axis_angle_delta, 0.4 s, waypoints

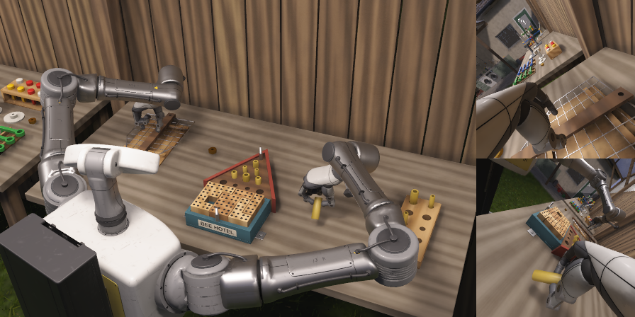R 607 -187 66, 17 6 -98, -27 96 1, 8, tips 17 34 122, 19 67 124, 7 48 68, -11 46 60. L 614 483 70, 0 0 -100, 33 -94 0, 25, tips 14 -22 134, 17 -79 136, 6 -47 80, -11 -44 71. Base. Camera -511 -834 1188, 62 51 -60, 61 -79 -4

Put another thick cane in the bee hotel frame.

right position: 1.1 -0.1 1.0; rotation: 0.29 -0.96 -0.03 17.8; gripper: 0.0; thumb: 0.0 0.6 -0.1; index: 0.1 -0.6 -0.3; middle: 0.0 0.0 0.1; ring: 0.0 -0.1 0.1
left position: 0.0 0.0 0.0; rotation: 0.08 0.26 -0.96 0.9; gripper: 2.6; thumb: 0.0 0.0 0.1; index: 0.0 0.0 0.0; middle: 0.0 0.0 0.0; ring: 0.0 0.0 0.0
base: 0.0 0.0 0.0
